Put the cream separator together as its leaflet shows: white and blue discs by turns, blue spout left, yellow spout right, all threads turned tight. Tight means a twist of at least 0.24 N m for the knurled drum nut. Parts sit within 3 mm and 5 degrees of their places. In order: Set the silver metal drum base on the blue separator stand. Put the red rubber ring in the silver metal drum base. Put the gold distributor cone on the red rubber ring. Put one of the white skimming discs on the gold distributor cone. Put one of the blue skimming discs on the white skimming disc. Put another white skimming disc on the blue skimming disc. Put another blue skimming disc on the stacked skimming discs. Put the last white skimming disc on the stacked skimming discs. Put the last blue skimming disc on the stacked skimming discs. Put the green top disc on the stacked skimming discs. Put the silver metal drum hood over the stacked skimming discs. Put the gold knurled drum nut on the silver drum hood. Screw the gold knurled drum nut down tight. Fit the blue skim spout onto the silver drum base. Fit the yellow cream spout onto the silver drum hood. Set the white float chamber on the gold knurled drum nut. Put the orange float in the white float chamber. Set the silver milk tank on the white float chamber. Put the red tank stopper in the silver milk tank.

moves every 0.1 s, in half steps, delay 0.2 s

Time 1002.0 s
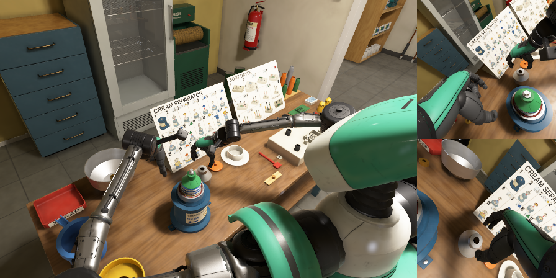C540 R507683432500600500417500556061t515509625i524585626m506585625r490540566l479539560e610611404 L471648389519598505526500404036t515489624i515418626m506456574r490459563l478460558e460614276

L417560496496462507500
L419562496496462509500r500501501
L421564497496462509500
L423566497496460507500r500501501
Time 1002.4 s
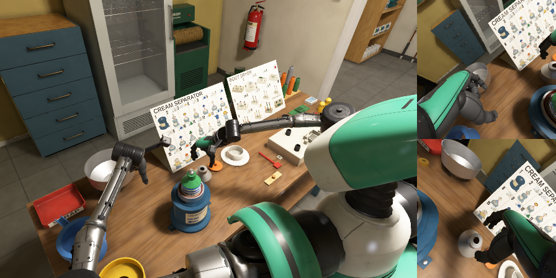C540 R507683432500600500417500556062t515508625i524585626m506585625r490540566l478539560e610611404 L454660389513599506551499414036t515489624i515418626m506456574r490459565l479461559e461614275

R503500497 L425568498494460507500
L427570498494462507500
L426572500494462507500
L429576498494462507500
